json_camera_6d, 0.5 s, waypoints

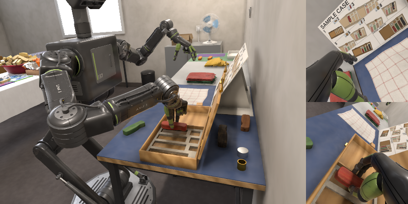R 81 81 829, 12 88 45, 32 -47 83, 26, tips 16 27 124, 24 68 125, 6 68 125, -10 43 56, -22 42 51. L 188 -259 1260, 8 92 37, -93 -6 35, 96, tips 15 12 123, 23 -106 124, 6 -106 125, -10 -40 67, -21 -39 60. Base. Camera 446, -9 -92 -37
{"right": {"position": [0.081, 0.081, 0.829], "rotation": [-0.941, -0.047, 0.334, 0.317, -0.466, 0.826], "gripper": 0.026, "thumb": [0.016, 0.027, 0.124], "index": [0.024, 0.068, 0.125], "middle": [0.006, 0.068, 0.125], "ring": [-0.010, 0.043, 0.056], "little": [-0.022, 0.042, 0.051]}, "left": {"position": [0.188, -0.259, 1.260], "rotation": [-0.348, 0.378, -0.858, -0.934, -0.057, 0.353], "gripper": 0.096, "thumb": [0.015, 0.012, 0.123], "index": [0.023, -0.106, 0.124], "middle": [0.006, -0.106, 0.125], "ring": [-0.010, -0.040, 0.067], "little": [-0.021, -0.039, 0.060]}, "base": [0.000, 0.000, 0.000]}

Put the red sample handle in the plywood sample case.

{"right": {"position": [0.080, 0.092, 0.833], "rotation": [-0.940, -0.037, 0.338, 0.316, -0.466, 0.827], "gripper": 0.011, "thumb": [0.017, 0.045, 0.118], "index": [0.023, 0.059, 0.123], "middle": [0.006, 0.060, 0.122], "ring": [-0.011, 0.043, 0.056], "little": [-0.021, 0.041, 0.051]}, "left": {"position": [0.188, -0.259, 1.260], "rotation": [-0.348, 0.378, -0.858, -0.934, -0.057, 0.353], "gripper": 0.096, "thumb": [0.015, 0.012, 0.123], "index": [0.023, -0.106, 0.124], "middle": [0.006, -0.106, 0.125], "ring": [-0.010, -0.040, 0.066], "little": [-0.021, -0.039, 0.060]}, "base": [0.000, 0.000, 0.000]}
